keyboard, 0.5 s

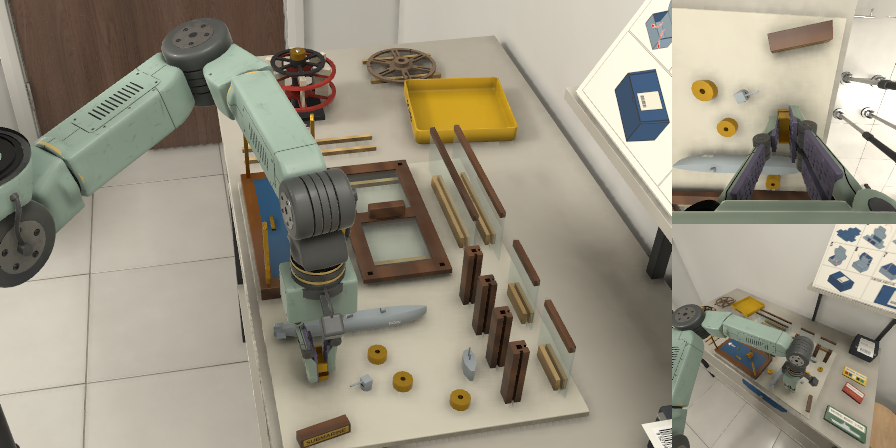R -21 849 789, 0 100 0, -97 0 -23, 11. Base. Camera 891, 0 62 78, 100 0 0

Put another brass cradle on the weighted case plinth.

> a10 r55 w74 q20 x11
